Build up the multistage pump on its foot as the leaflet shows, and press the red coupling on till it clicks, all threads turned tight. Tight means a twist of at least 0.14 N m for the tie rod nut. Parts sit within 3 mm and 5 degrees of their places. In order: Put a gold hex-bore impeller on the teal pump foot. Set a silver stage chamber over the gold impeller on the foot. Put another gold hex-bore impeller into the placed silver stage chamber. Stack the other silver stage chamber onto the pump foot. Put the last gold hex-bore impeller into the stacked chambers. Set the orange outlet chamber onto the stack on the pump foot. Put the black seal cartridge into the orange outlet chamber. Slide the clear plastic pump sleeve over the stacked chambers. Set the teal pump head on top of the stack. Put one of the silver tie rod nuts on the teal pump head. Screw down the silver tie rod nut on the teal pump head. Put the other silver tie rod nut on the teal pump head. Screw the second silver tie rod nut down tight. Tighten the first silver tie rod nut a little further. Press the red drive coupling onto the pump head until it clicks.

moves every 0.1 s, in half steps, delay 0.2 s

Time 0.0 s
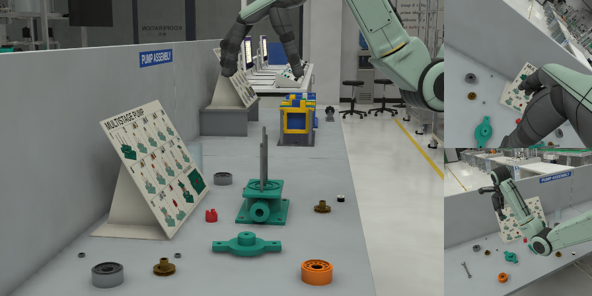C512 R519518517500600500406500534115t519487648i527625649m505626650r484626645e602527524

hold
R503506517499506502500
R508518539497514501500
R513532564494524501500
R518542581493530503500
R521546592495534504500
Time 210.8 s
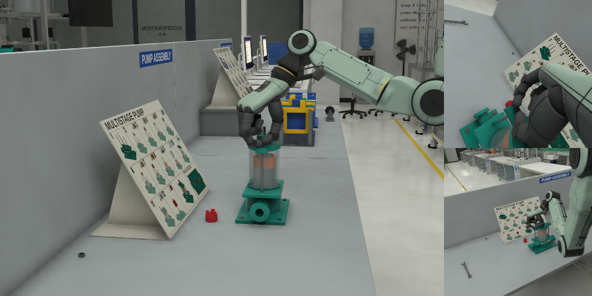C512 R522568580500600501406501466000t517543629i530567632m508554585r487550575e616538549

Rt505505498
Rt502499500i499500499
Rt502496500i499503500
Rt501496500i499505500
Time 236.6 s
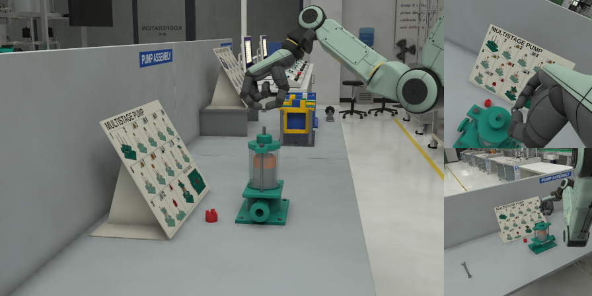C512 R526549603497596472401500512000t523541629i525567631m508554576r487552568e613533562

R504558524502490501500
R499546504
R499526497503500499500
Ri500496499
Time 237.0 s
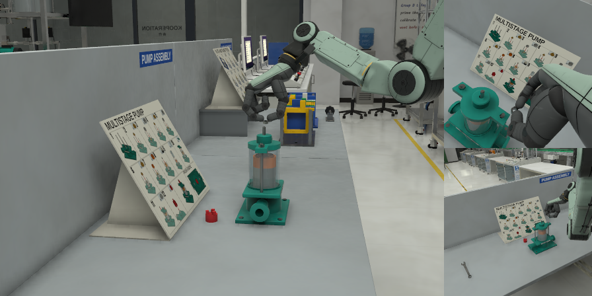C512 R527560614500596472400500500000t523541629i525567631m508554576r487552568e610529571

Rt500503498i500498499m500500501r500499501
R500500500500500500500m500500503r500499503
R499502497m500499504
R502506487r500499503
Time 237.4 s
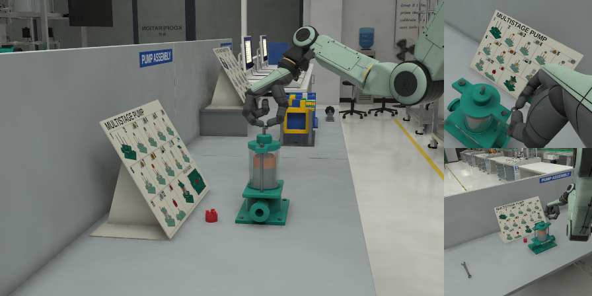C512 R527562613500596473400500500000t523541629i524567631m508554577r487551568e611530570

R501510477499500502500
R501512479
R502512487m500500502r500500501
R502514494
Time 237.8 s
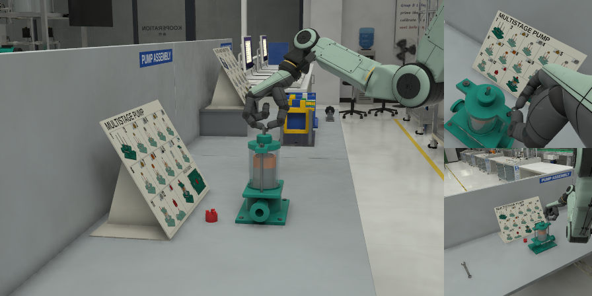C512 R527564610500596473400500500000t523541629i524567631m508553580r487550572e612531567

R500514500
R500508500
hold
hold
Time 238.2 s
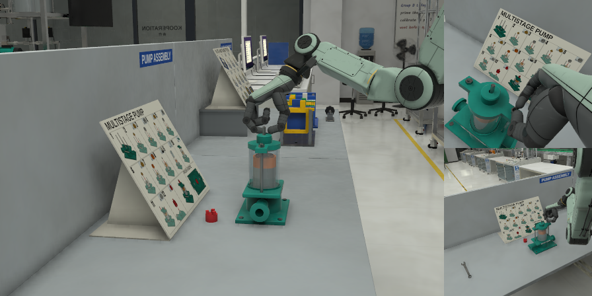C512 R528566609500596472400500500000t523542628i524567631m508553582r487550573e613532566

hold
R500502500
Ri501496498m500500499
R501502498t501503499m500500498r500500499
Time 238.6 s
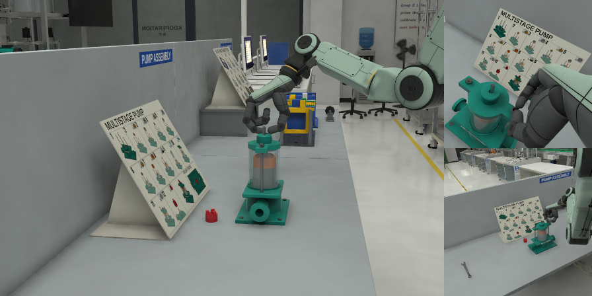C512 R528566609500596472400500500000t523542628i524567631m508553582r487550573e613532566

Rt501504499m500501497r500500498
Ri501495498m500501497r500501497
Rm500501497r500501497
Rm500500497
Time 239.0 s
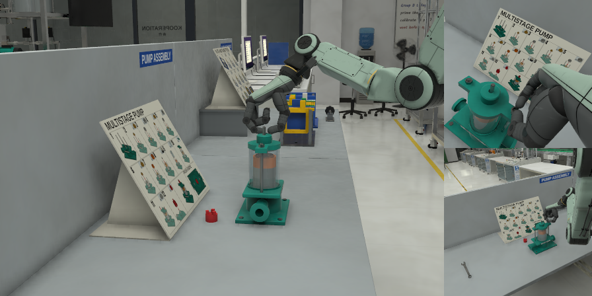C512 R528566609500596472400500500000t523542628i525567631m509553580r487550571e613532566

Rt501504498r500501498
Rt500502499i500499499m500500502r500500502
Rt500496500i500504500m500500504r500499503
Rt499496500i502505500m500500505r500499504
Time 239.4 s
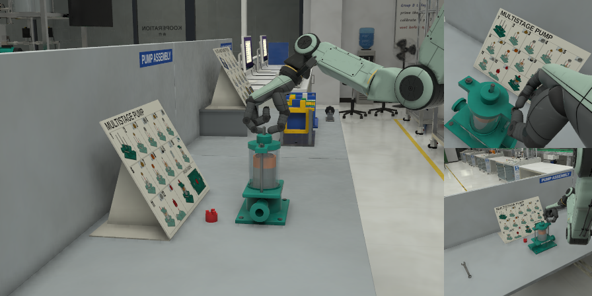C512 R528566609500596472400500500000t523542629i525567631m509553576r487551568e613532566

R498502499t495497500i504503500m500500504r500499503
Rt492500500i508499500m500500503r500500503
Rt490503500i508496500m500500502
Rt494504500i506495500m500500502r500500502
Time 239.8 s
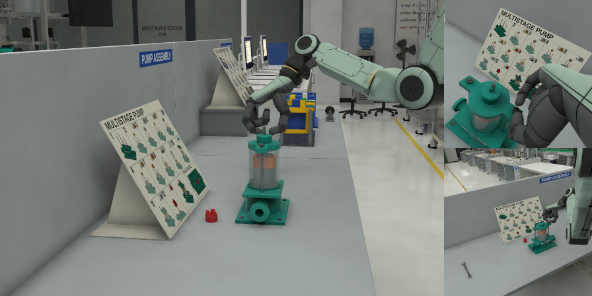C512 R528567609500596472400500500004t518539628i530571631m509553583r487550573e613532566

Rt499506500i501495500
Rt503507499i497494498m500500502
Rt505508499i495493498r500500501
Rt505505499
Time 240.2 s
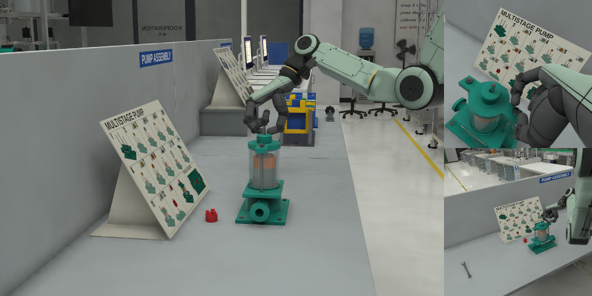C512 R528567609500596472400500500000t513544628i535566631m508553585r487550575e613532566

Ri496495498r500500501
Rt506504498i496495497
Rt507503498
Rt508503497i496496496m500500501r500500501
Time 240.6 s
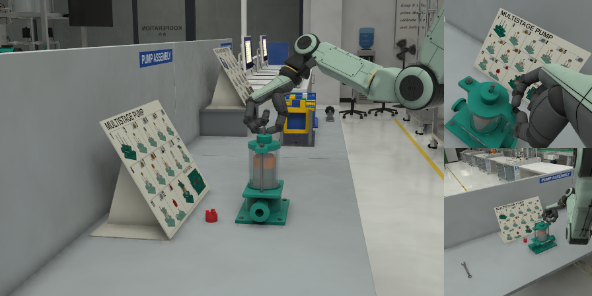C512 R527567609500596472400500500000t514545629i532566632m508553586r487550576e613532566

Rt508503497
Rt509504497i496496497
Rt508505497
hold
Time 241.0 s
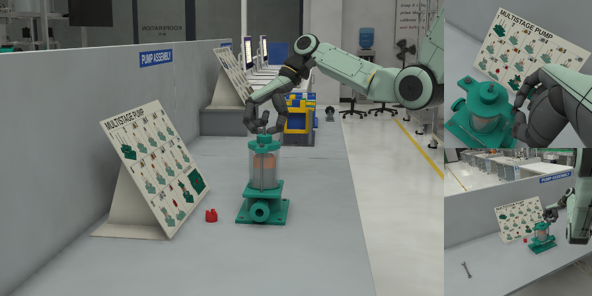C512 R527567609500596472400500500000t518542629i527567631m508553587r487550577e613532566

Rt503499499i499501500
Rt502496499i499504500
Ri500505500
Rt498497500i503503500
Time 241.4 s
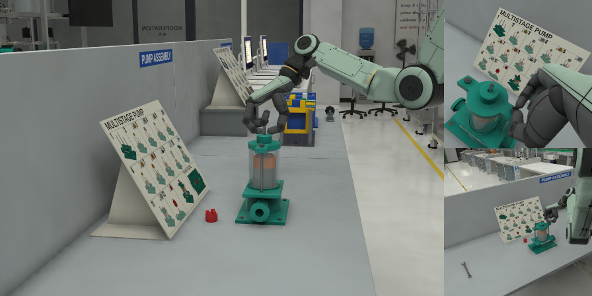C512 R527567609500596472400500500000t523541629i524568631m508553587r487550577e613532566

Rt493500500i507500500
Rt489503500i509497500
Rt490504500i508496500
Rt496505500i504495499
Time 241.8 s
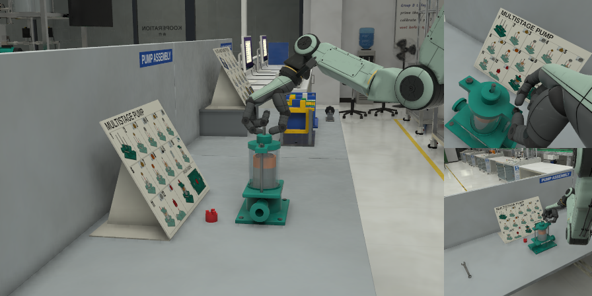C512 R527567609500596472400500500005t519538628i530571631m508553587r487550577e613532566

Rt502506499i499494498
Rt505508499i495492498
Rt506506499
hold
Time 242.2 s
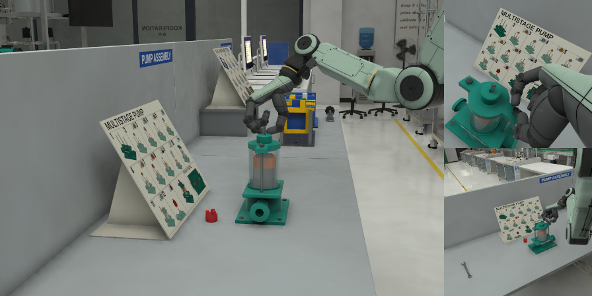C512 R528567609500596472400500500000t513544629i534565631m508553587r487550577e613532566

Rt506504498i497495497
Ri496496497
Rt506504497i495496496
Rt507504497
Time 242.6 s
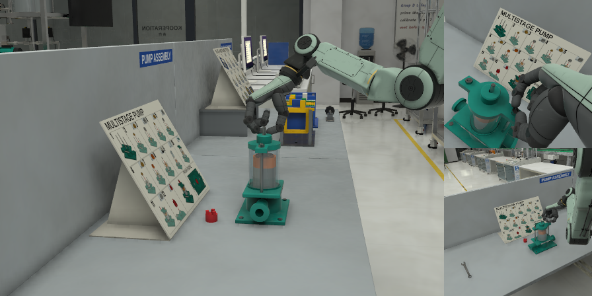C512 R528567609500596472400500500000t516544630i532565632m508553587r487550577e613532566

Rt507505497i496496497
Rt507506497
hold
Rt503500499i499500500
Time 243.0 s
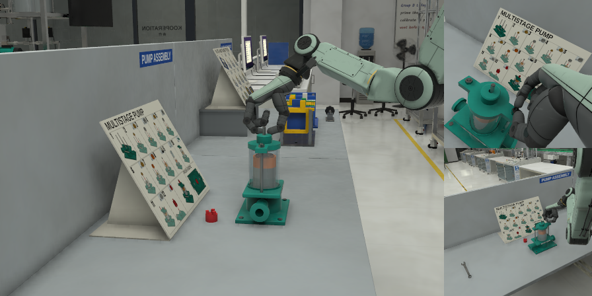C512 R527567609500596472400500500000t520542629i526567631m508553587r487550577e613532566

Rt502498499i499503500
Rt502496499i499505500
Rt499497500i501505500
R500500500t494498500i505502500
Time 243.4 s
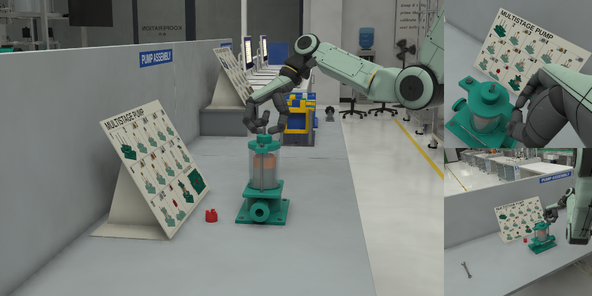C512 R528567609500596472400500500001t524540629i524569631m508553587r487550577e613532566

Rt490502500i509498500
Rt489504500i509495500
Rt494505500i506495500
Rt499506500i500494499
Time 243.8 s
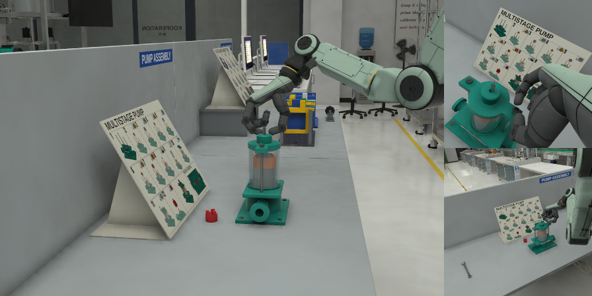C512 R528567609500596472400500500002t514540629i533570631m508553587r487550577e613532566

Rt504507499i496493498
Rt505507498i495493497
Rt505504499i496495498
Rt506504498
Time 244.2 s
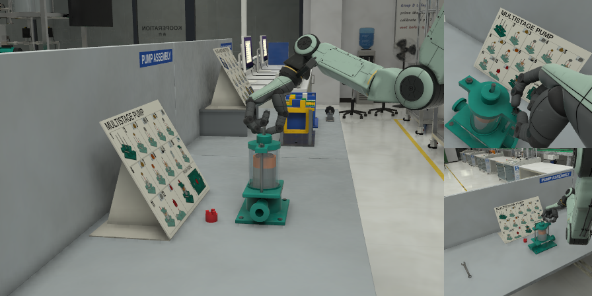C512 R527567609500596472400500500000t513545629i534565631m508553587r487550577e613532566

Rt506504498i496495497
Rt506504497
Rt507505497i496496497
Ri496496497
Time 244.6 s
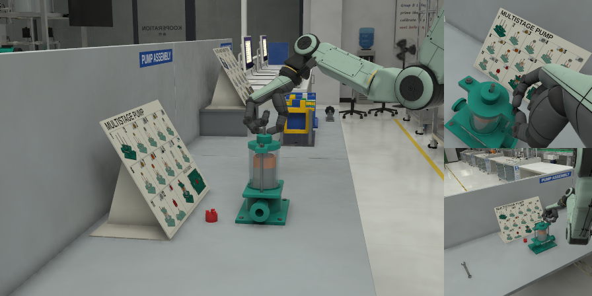C512 R527567609500596472400500500000t516543630i531566632m508553587r487550577e613532566

Rt506505497
Rt506506496i498495497
hold
Rt503499499i499502499
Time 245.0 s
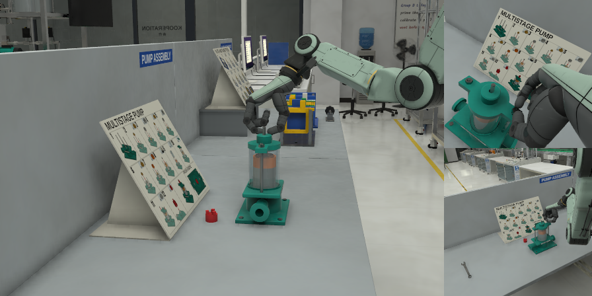C512 R528567609500596472400500500000t521542630i526567632m508553587r487550577e613532566

Rt502497499i499505500
Rt501496499i500505500
Rt496497500i503503500
Rt491500500i507499500
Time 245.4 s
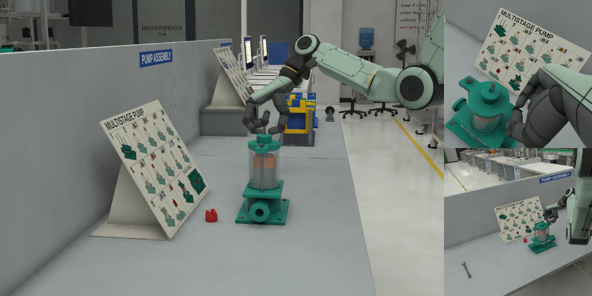C512 R528567609500596472400500500003t524540629i524570631m508553587r487550577e613532566

Rt489503500i510496500
Rt492505500i508495500
Rt497505500i503495499
Rt502507499i497494498
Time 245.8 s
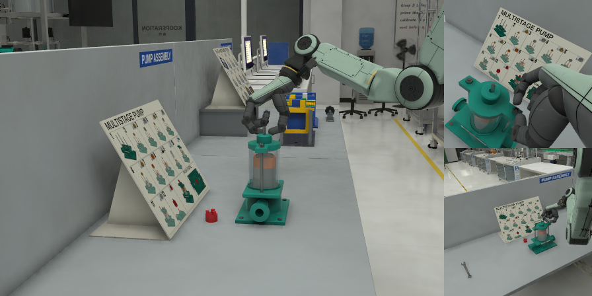C512 R528567609500596472400500500002t514540628i534569631m508553587r487550577e613532566

Rt505507499i495493498
Rt506505499
hold
Ri497495497
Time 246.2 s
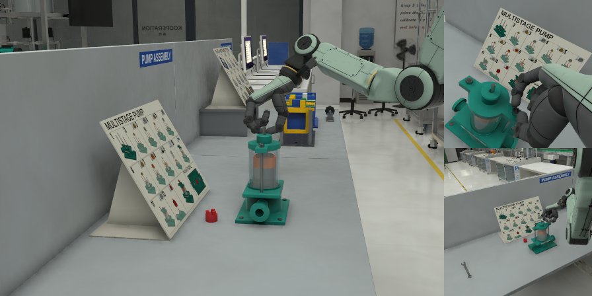C512 R527567609500596473400500500000t514545629i533565632m508553587r487550577e613532566

Rt505504498i496495497
Rt505504498
Rt505504497i496495497
Rt505505497i497495497
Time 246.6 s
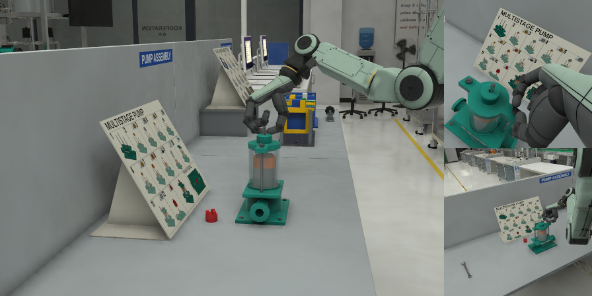C512 R527567609500596472400500500000t516543630i531566632m508553587r487550577e613532566

Rt505505497
Ri498495497
Rt501500499i499501499
Rt500497499i501503499
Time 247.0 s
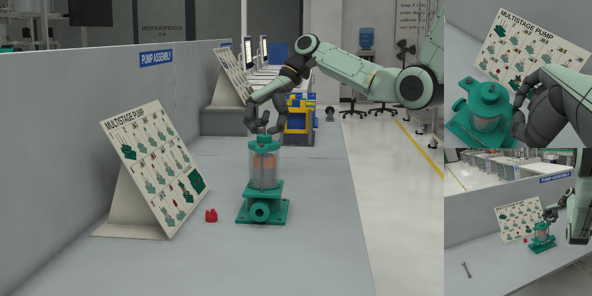C512 R527567609500596472400500500000t519542630i528567632m508553587r487550577e613532566

Rt499496499i502504499
Rt497497500i503503500
Rt495500500i504500500
Rt494502500i506498500
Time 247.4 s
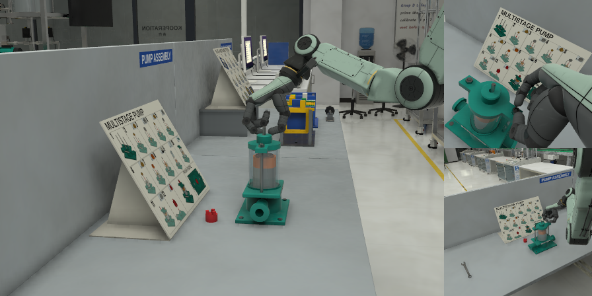C512 R528567609500596472400500500003t519539628i529570631m508553587r487550577e613532566

Rt494503500i505497500
R500500500t498504500i502496500
Rt502506499i498495499
Rt505507499i495493498
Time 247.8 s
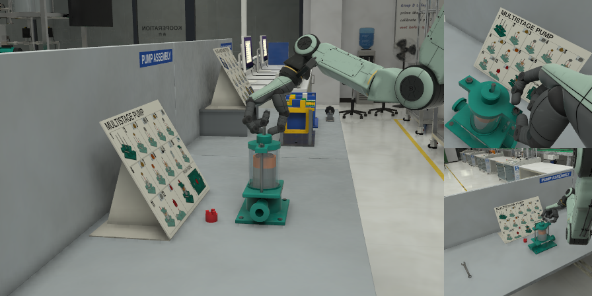C512 R528567609500596472400500500000t512541629i536568631m508553587r487550577e613532566

Rt505507499i495493498
Rt505504499i496495498
hold
hold
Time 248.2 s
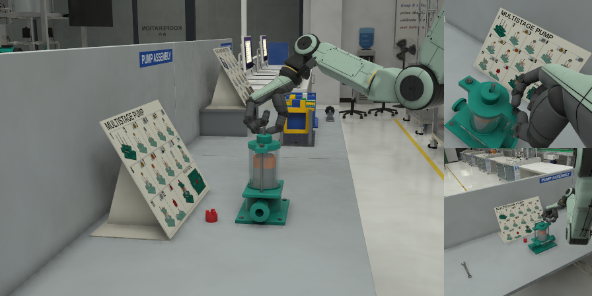C512 R527567609500596472400500500000t513545629i533565632m508553587r487550577e613532566

hold
hold
Rt505504498
hold
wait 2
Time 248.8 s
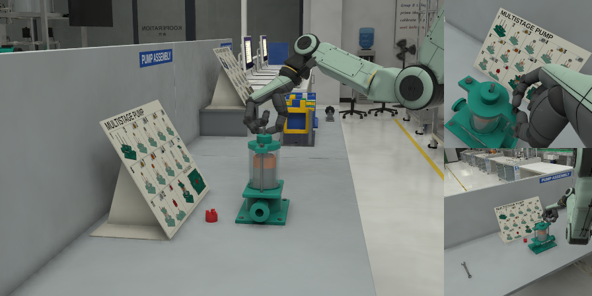C512 R527567609500596472400500500000t514545629i532566632m508553587r487550577e613532566

Rt503503498i499496497
Rt500499499i502500498
Rt498497500i503502499
Rt499496500i501503499
Rt502495500i497504500
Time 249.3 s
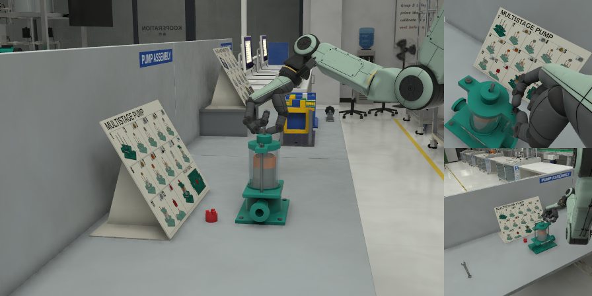C512 R527567609500596472400500500000t514544628i533566631m508553587r487550577e613532566

Rt507496500i494504500
Rt509497500i493503500
Rt499500500i501500500
Rt500501500i498502500m500499502r500499501
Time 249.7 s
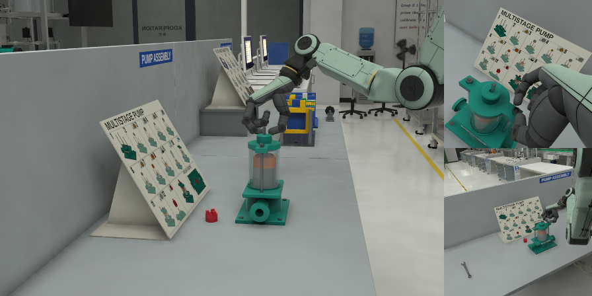C512 R528567609500596472400500500004t518539628i529571631m508553587r487550577e613532566

Rt502500500i497503500m499499503r500498503
hold
R500500500503498499500t503500500i498501500
R501500498510498499500i498500500
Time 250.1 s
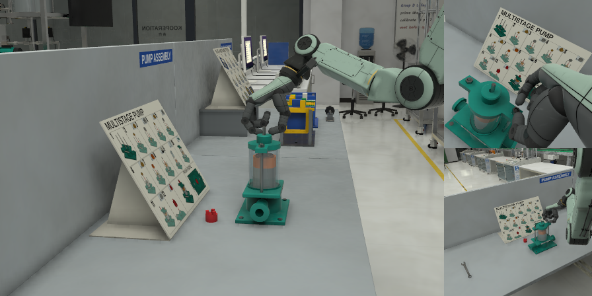C512 R528567609500596472400500500005t521539628i526574631m508552589r487548579e613532566

R501498496519500500500
R500498493524500499500
R500500493526500500500
R501500496523500501500
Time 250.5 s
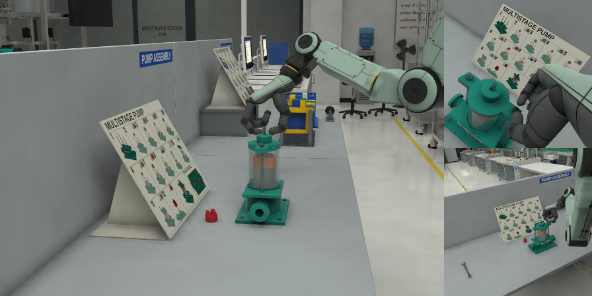C512 R528567609500599485400500500005t522539628i524574631m508552589r487548580e614534562

R499500497517500499500
R498502499513500499500
R498502499507500500500
hold
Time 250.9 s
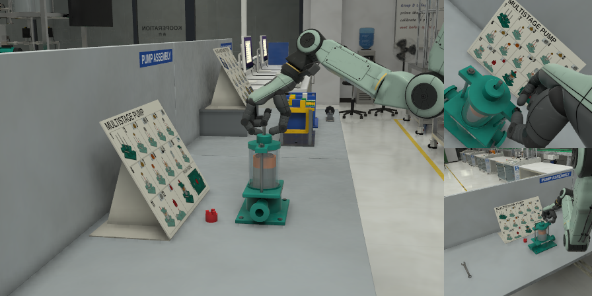C512 R528567609500600498400500500005t522539628i524574631m508552589r487548580e616535558

hold
hold
Rt500503500i501496500
Rt500504500i501495500
Ri501495500
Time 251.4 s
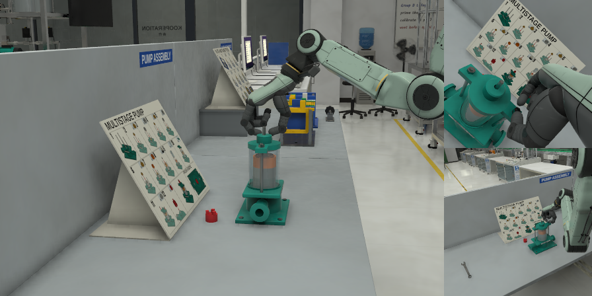C512 R527567609500600500400500500004t522540628i524573631m508552589r487548580e617536557

Rt500498500i500495500
R500500500t500498500i500495500
Rt500500499i500499499
Rt500503499i500498498m500500498r500501498
